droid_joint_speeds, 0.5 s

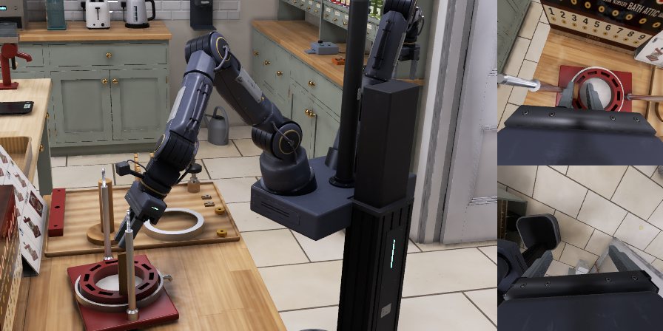R joints 51 -5 -13 90 -10 76 -63, 181 -566 1167, 0 0 -100, 0 -100 0, 110. L joints 81 23 -39 86 64 46 -78, -37 766 1043, 17 51 -84, 95 -32 0, 24. Torso joints 590. Base. Camera -1135 1437 1704, 68 -64 -36, -68 -73 3

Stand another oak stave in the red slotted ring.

[0.00, 0.00, 0.00, 0.00, 0.00, 0.00, 0.00, 0.00, -1.01, -0.52, -0.30, 0.63, -0.96, -0.80, 1.31, 0.78, 0.000, 0.000, 0.000, 0.000]
